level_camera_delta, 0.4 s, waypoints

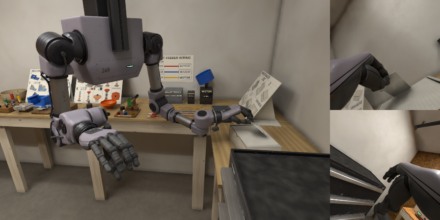R -103 296 405, 50 70 -51, 53 -72 -46, 73, tips 15 3 125, 24 90 126, 5 90 125, -15 91 121, -36 87 110. L 389 391 884, 86 51 -1, -51 86 0, 0, tips 15 -43 123, 21 -53 125, 5 -54 125, -11 -51 120, -29 -50 110. Base. Camera 535, -1 35 94, 100 2 0

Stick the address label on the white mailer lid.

R500500500500500500499t500500500i500500500m500500500r500500500l500504499 L485535500500500504500t503488495i499510496m500506497r500500500l500500500 B500500500
